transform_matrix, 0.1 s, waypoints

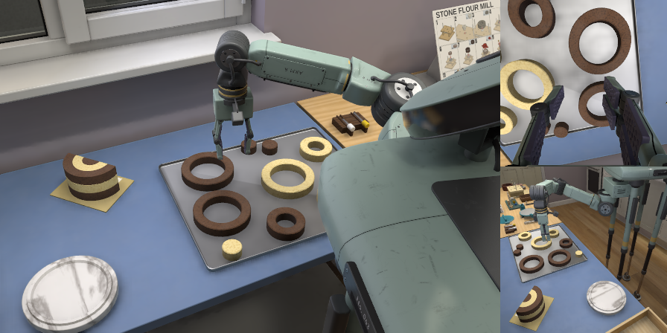R 664 234 170, -1 0 -100, 0 100 0, 53. Base. Camera -283 361 872, 77 -14 -62, -16 -99 2
matrix: -1.000 0.001 -0.010 0.664 0.001 1.000 -0.005 0.234 0.010 -0.005 -1.000 0.170; gripper: 0.053
base: 0.000 0.000 0.000

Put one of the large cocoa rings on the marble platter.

matrix: -1.000 0.000 0.000 0.705 0.000 1.000 0.001 0.254 0.000 0.001 -1.000 0.140; gripper: 0.052
